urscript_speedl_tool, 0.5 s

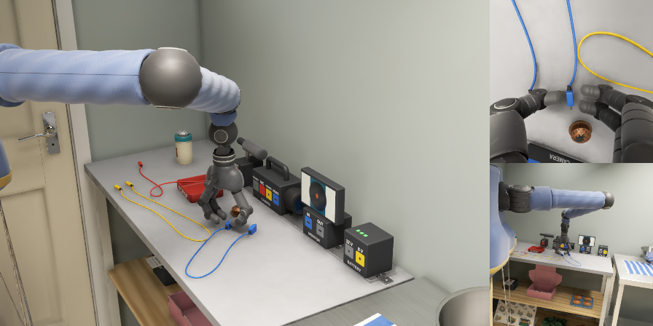R -74 815 1592, 0 100 0, -81 0 59, 26, tips 0 -25 159, 15 23 160, -15 23 160. Camera 835, -1 37 93, 100 3 0

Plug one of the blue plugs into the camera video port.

speedl(in_tool([0.000, 0.000, -0.044, 0.00, 0.00, 0.00]), a=5)
rq_move(215)
set_thumb([0.000, 0.000, 0.000])
set_index([0.000, 0.000, 0.000])
set_middle([0.000, 0.000, 0.000])
